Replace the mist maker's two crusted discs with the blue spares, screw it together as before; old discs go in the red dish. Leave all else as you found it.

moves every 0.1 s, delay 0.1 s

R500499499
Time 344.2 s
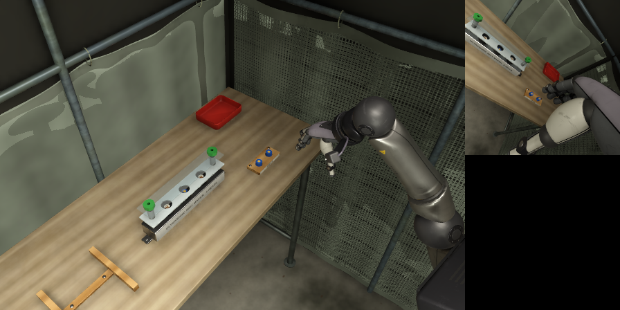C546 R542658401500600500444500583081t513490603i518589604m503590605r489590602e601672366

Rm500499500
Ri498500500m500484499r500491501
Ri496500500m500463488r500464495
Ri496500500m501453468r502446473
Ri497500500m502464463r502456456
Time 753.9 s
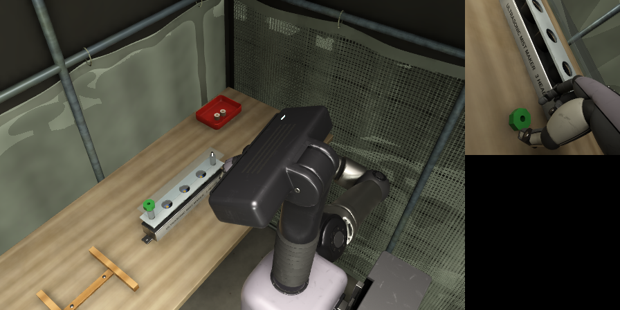C546 R499734450500600500402500521027t513512604i512567605m505536562r492534555e589707422

hold
hold
hold
R502507497500506500500
R504515495500512500500
R504519495500512500500
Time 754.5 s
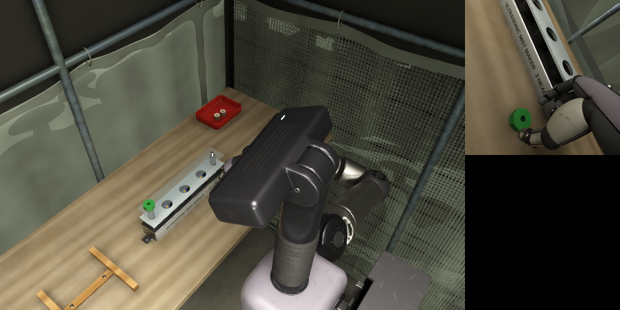C546 R499735450500600500403500524027t513512604i512567605m505536562r492534555e589707422

R502518497
R500512498
hold
hold
hold
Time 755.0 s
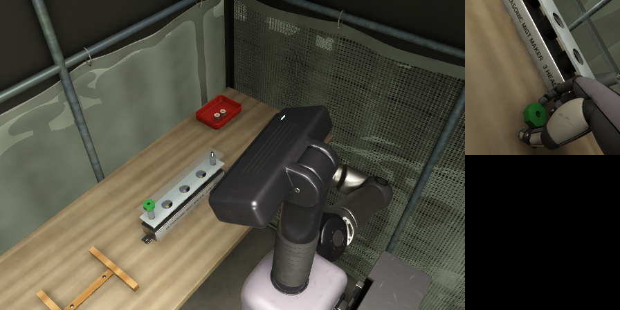C546 R499741449500600500405500532027t513512604i512567605m505536562r492534555e591710419

hold
Rt500508500i500492500
Rt500512500i500488500
Rt500512500i500488500
Rt500511500i501488500
Rt500502499i501496499
Rt501507498i502491497m500500499r500500498
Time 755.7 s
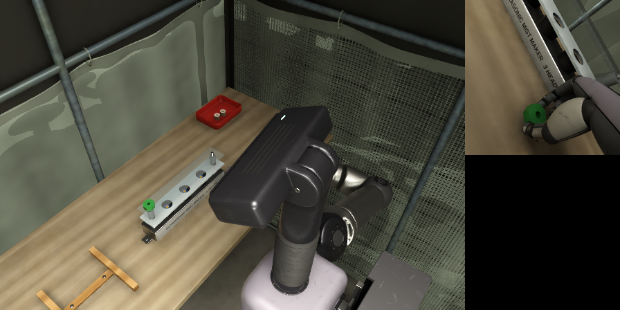C546 R499741449500600500405500532015t513520605i512558606m506536562r492534555e591710419

Rt501513496i502486495m500500497
Rr500500497
R499492500500496500500t501516496i501485496m500500497
R499479500500489500500i502485496m500500497r500500498
R500463500500474500500r500500498
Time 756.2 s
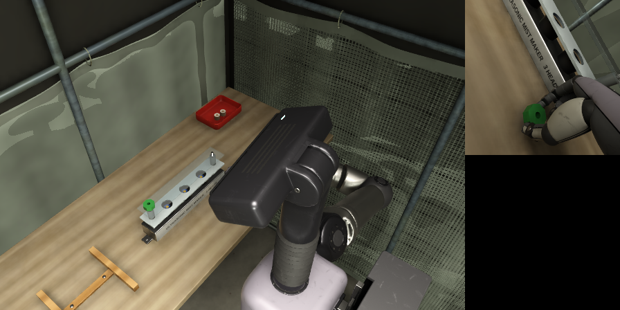C546 R499740449500600500405500532014t513520605i512557605m506536559r492534552e591710420

R502449499500454500500m500500497r500500498
R499441504500437500500
R492439511500428500500m500500497r500500498
R481443520500426501500e441397537
R470450527500428502500e417401530
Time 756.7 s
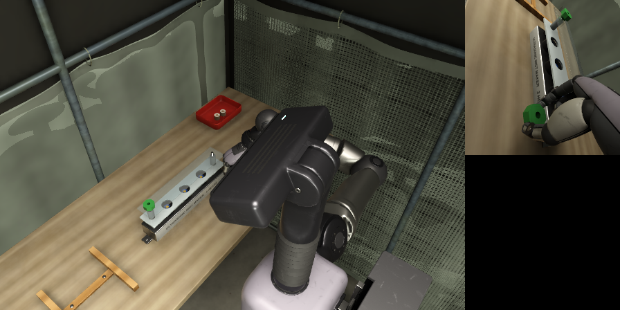C546 R500722451502600500405502469014t513520605i512557605m506536555r492534550e585694429

R461461528499431502500m500501499r500501498
R456472528499436502500
R460484524499446502500
R471496516499464502500
R484503508500480502500
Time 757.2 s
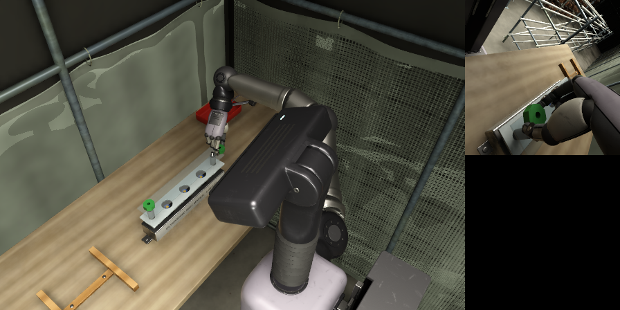C546 R487707463501600500469501405015t513520605i512557605m506537553r492535547e547664439

R495504503
hold
R500500500
hold
hold
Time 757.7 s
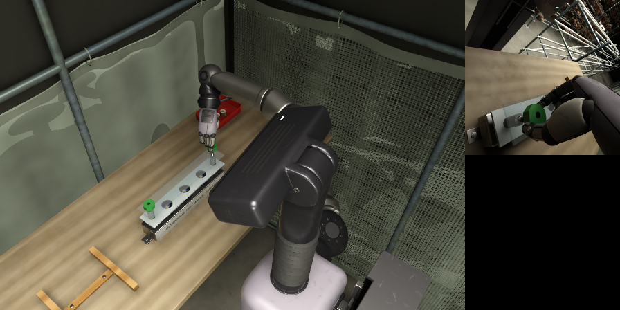C546 R483708465499600500486500401015t513520605i512557605m506537553r492535547e537665439

hold
R501500499
R501501498
R501503498
R500503498
R500504498
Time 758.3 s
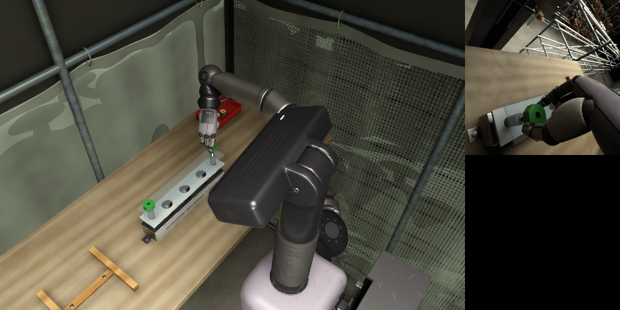C546 R483709465499600500486500401015t513520605i512557605m506537553r492535547e537665439

R500505499
R500506499
R500506499
hold
R500502499
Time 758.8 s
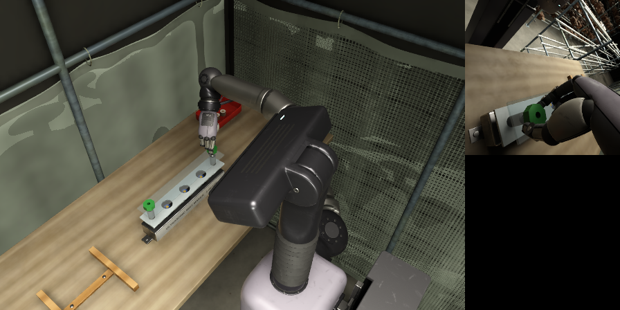C546 R483711465499600500486500401015t513520605i512557605m506537553r492535547e537666439

hold
hold
R500500499500502499500t502517495i503483495m500501500r500501500
R500500499500506499500t502518495i503482495
R500500499500524500500i503482494
R500500499500544500500
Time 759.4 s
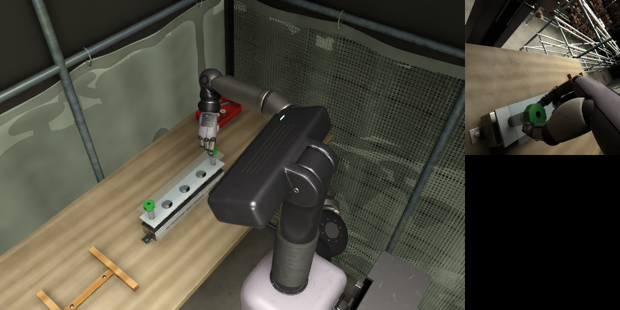C546 R483712465500600500482500402015t513521604i513557606m506538553r492536547e537666439

R501500499500560500500
R500500499500567500500
R500500499500569501500
R499500499500569501500e560510488
R499500499500569502500
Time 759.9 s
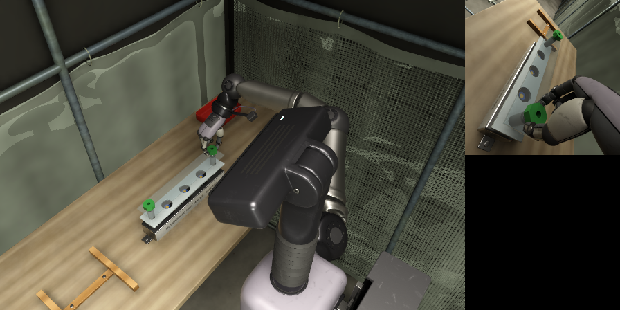C546 R483712465502600501415502447014t512522604i513558606m506538553r492536547e558665437

R499500499500569502500
R499500499500567502500
R499500499500565502500
R499500499500564502500e500465485
R499500500500564501500e489466490
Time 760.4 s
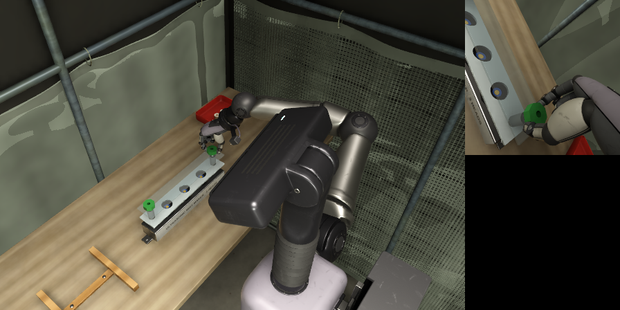C546 R483712465501600500408501538014t512522604i513558605m506538553r492536547e574665432

R500500500501565501500t504516495e479477498
R500500500501566501500e468480502
R500500500502568501500
R500500500501569500500e443468496
R500499500501570500500
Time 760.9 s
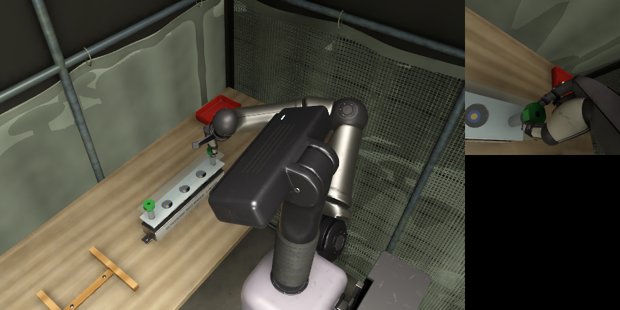C546 R483712465500600499475501597015t515521604i513557605m506538553r492536547e565653430

R500500500501570500500
R500500499501569500500
R500500499501569500500
R499499499501569500500t501519495i502484495
R499499499500569500500
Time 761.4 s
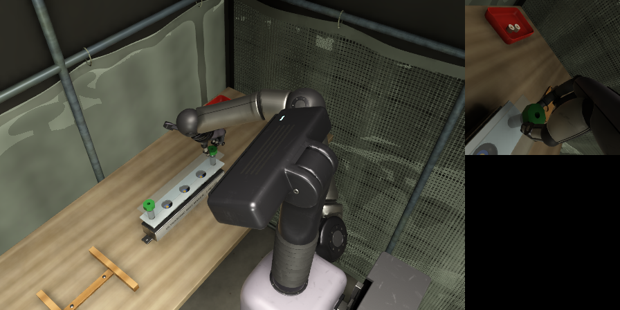C546 R483712466500600500567500574015t514519604i513556605m506538553r492536547e539644427

R500500499500569499500e450512494
R501500499500568499500e450512490
R500499499500555500500e459509489
R499499499501534500500
hold
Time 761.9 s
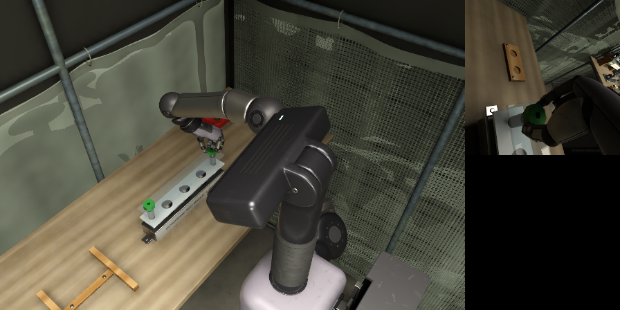C546 R483712465501600500600499492015t513520604i514556605m506538553r492536547e518647424

hold
hold
hold
R500499499500499501500t503514497i501488497
R499499499500494501500t501504499i500497499e498495494
R499499499500476500500t500499500i500501500
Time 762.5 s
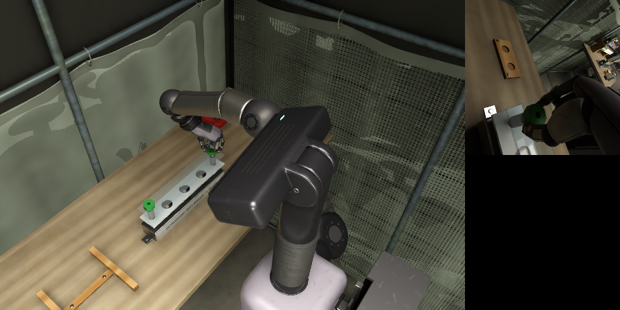C546 R483712465500600500599500485015t512520604i514556605m506538553r492536547e515648423

R500499499500456500500t500497500i500502500
R500499499500441500500t500496500i501502500
R500498499500434500500t500495500i501504500e534470487
R500499498500432500500t500494500i500507500m500499504r500499504e543474493
R500499498501432500500m500500505e553481499
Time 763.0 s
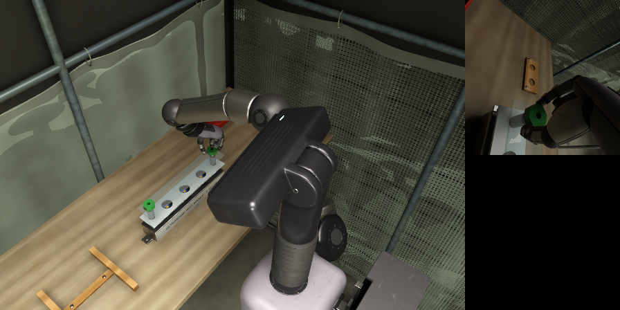C546 R483712466500600500591500542021t513516604i514561606m506538553r492536547e520639417

R500499498501432500500t500498500i499504500m500500505r500499504
R499499498500431500500m500500505r500499504e563496506
R499499497500431500500r500499504
R499499497500432500500m500499503e567515514
R499499497501438500500
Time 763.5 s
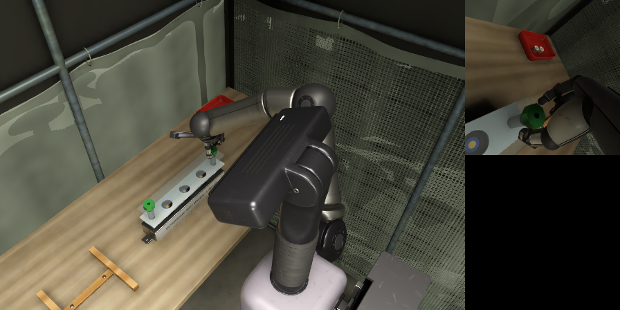C546 R483712466500600499516501599028t513512604i513567606m506537560r492534554e543634418

R499499498501445500500m500499501r500500501e554529516
R498499498501449500500e553547523
R499500499501448500500e554571531
R499500500500444500500e546585533
R500500500500440500500e530583528
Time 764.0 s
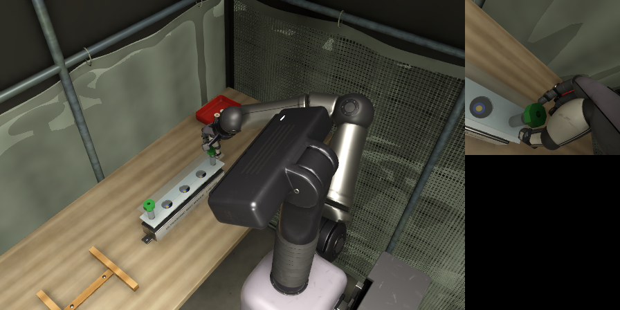C546 R483712465500600500439500580027t513512604i513567606m506536562r492534555e567649426

R501500500500437500500e512562520
R502500500501435500500
R502499501501433501500
R500499500501432501500
R498498499500431502500
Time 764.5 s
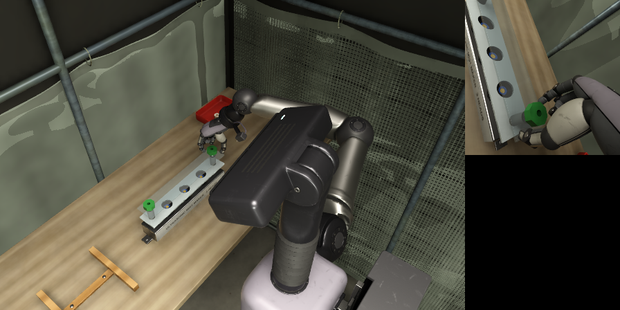C546 R484712465502600500400502504027t513512604i513567606m506536562r492534555e572671434

R497498498500430502500
R497498498499430502500
R498499498499430501500
R498499498499431501500
R498499498499446501500
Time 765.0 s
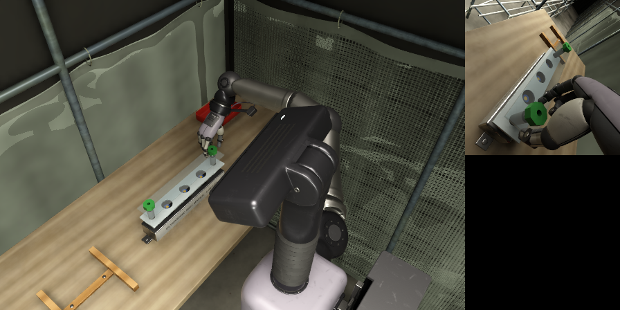C546 R483712466501600501441501420027t513512604i513567606m506536562r492534555e551666439

R499499498499468501500
R500499498500486500500
hold
hold
hold
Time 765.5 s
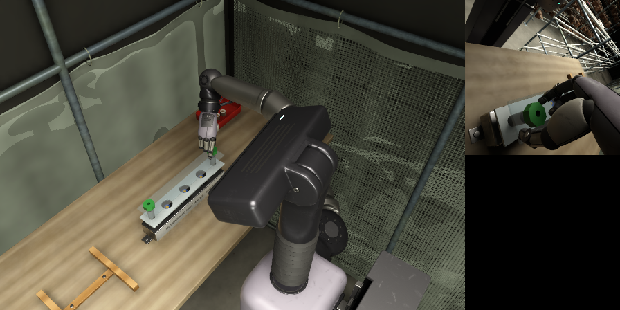C546 R483712465500600500485500401027t513512604i513567606m506536562r492534555e537666439

R500499499500501500500t500506500i500494500
R501498499500506500500t500512500i500488500e507503502
R501499499501524500500t500512500i500487500
R501499499501544500500t500511500i500488500
R501499499501559500500t500501499i500495498
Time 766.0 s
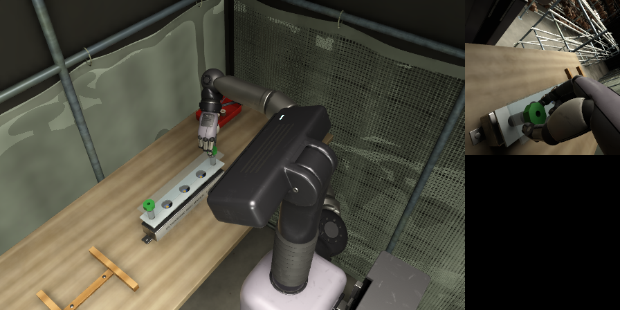C546 R483712465500600501471501404015t512520605i513559606m506536562r492534555e539667439

R501499499500566501500t501507498i501488496m500500499r500500498
R500500499499569501500t503513496i503481494m500500497
R500499499499569502500t503515496i503480494r500500497e559514489
R500499499500569502500i503480494m500500497
R500499499500569502500m500500497r500500498
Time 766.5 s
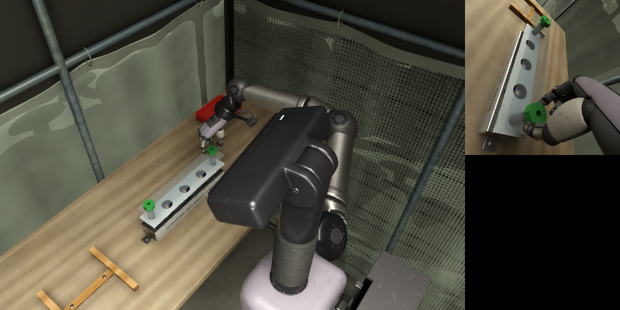C546 R483712465502600501406502466013t512522604i513559606m506536559r492534553e564668437

R499499499500568502500r500500498e528512491
R499499499500567502500m500500497r500500498e516513496
R499499499501567501500e505508500
R500499499501568501500m500500497r500500498
R500499500501569501500
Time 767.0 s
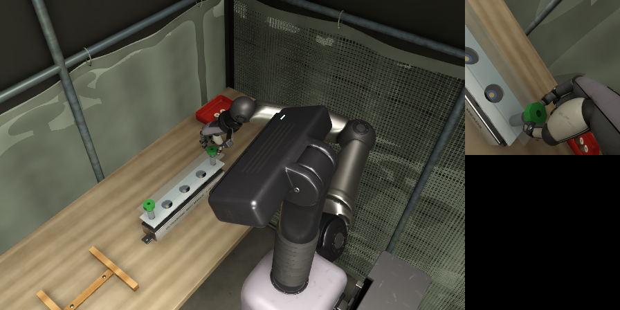C546 R483712465501600499418501557013t512522604i513559606m506536555r492534550e575673434

R500499500502570501500
R500499500502570500500m500501499r500501498e453455500
R500499500502570500500
R500499500501570500500
R500499499501569500500
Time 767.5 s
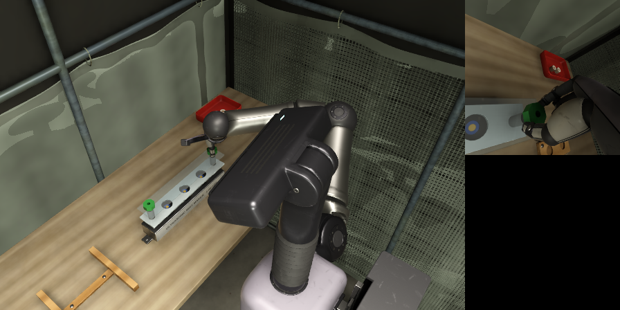C546 R483712465500600499501501600014t513521604i513557606m506537553r492535548e561659434

R500499499501569500500t500516495i502483494r500501499
R500499498501569499500
R500499498501569499500e440488485
R500499498501568499500e439487479
R500499498501568500500e440489475
